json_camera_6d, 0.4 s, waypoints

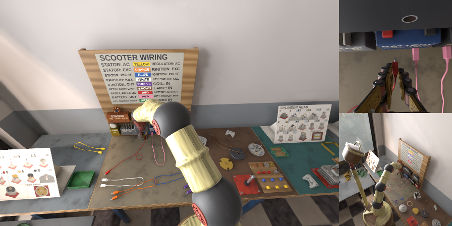R -179 180 974, -1 60 80, 100 -3 4, 11. Base. Camera 863, 0 -76 -65
{"arm": {"position": [-0.179, 0.180, 0.974], "rotation": [-0.049, -0.797, 0.603, 0.999, -0.032, 0.038], "gripper": 0.011}, "base": [0.000, 0.000, 0.000]}

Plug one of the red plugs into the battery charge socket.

{"arm": {"position": [-0.179, 0.172, 0.983], "rotation": [-0.066, -0.796, 0.602, 0.998, -0.045, 0.050], "gripper": 0.000}, "base": [0.000, 0.000, 0.000]}
